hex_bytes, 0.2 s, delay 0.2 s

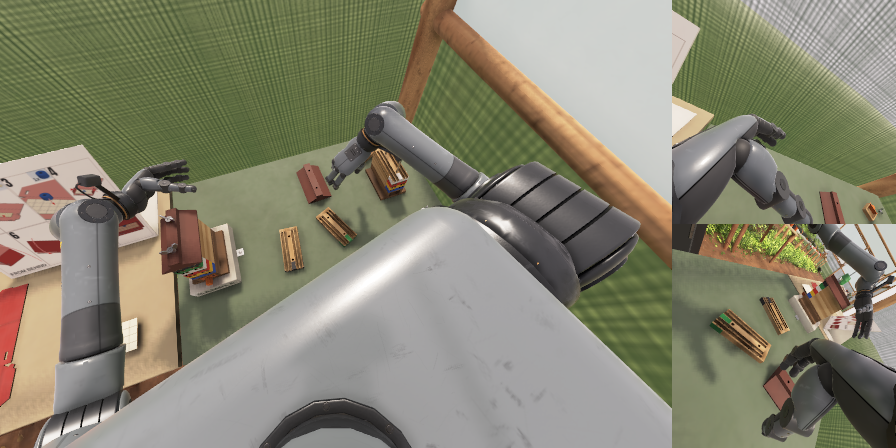R 32 582 432, -8 97 23, -83 6 -55, 71, tips 16 3 124, 28 91 125, 6 91 125, -13 40 66. L -392 481 357, 80 39 45, 56 -25 -79, 96, tips 17 13 122, 29 -106 123, 6 -107 125, -18 -107 121. Base. Camera 692, 0 91 42, 100 0 0

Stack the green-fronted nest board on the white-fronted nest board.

99F99588D7C592577041D800800800800800800800800800800800800800800800800800800000800800800800800800800800800800800800800800800
